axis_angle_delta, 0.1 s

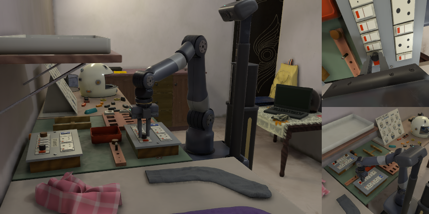R 391 205 58, -1 0 -100, -100 -9 1, 21. Base. Camera 614 1330 462, -24 -94 -25, -97 25 1

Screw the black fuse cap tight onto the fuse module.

position: 0.1 0.0 -0.2; rotation: 0.00 0.00 -1.00 30.4; gripper: 1.2
